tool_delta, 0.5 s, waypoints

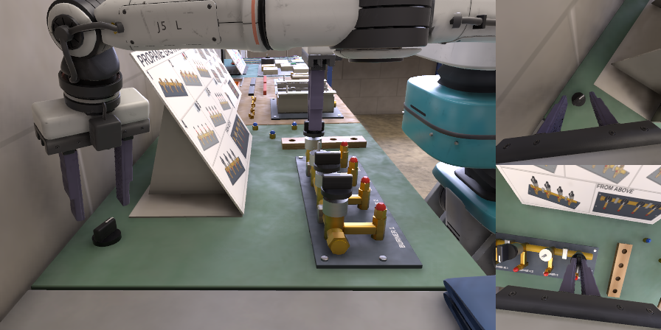R 126 215 748, 0 100 -1, 4 1 100, 11. L -224 255 505, -19 95 23, 77 0 64, 55. Base. Camera 316, -1 37 93, 100 3 0

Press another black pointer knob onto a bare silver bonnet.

R501501499500500500515 L500498501500500499500 B500500500
